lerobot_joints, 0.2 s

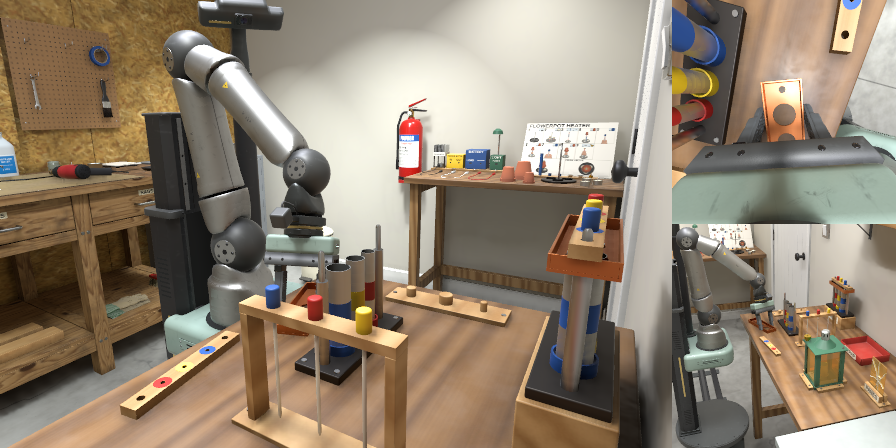R joints -13 -15 -25 144 -31 45 80, 297 -128 16, 10 -28 -96, -94 -33 0, 54. Torso joints 347. Camera 691 -622 312, -53 81 -24, 84 54 -2
{"j1.pos": -13.0, "j2.pos": -15.2, "j3.pos": -24.9, "j4.pos": 144.3, "j5.pos": -30.6, "j6.pos": 44.6, "j7.pos": 80.1, "grip.pos": 49, "t1.pos": 346.9}

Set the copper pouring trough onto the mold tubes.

{"j1.pos": -6.7, "j2.pos": -14.5, "j3.pos": -19.5, "j4.pos": 144.3, "j5.pos": -28.5, "j6.pos": 43.7, "j7.pos": 77.9, "grip.pos": 40, "t1.pos": 347.1}
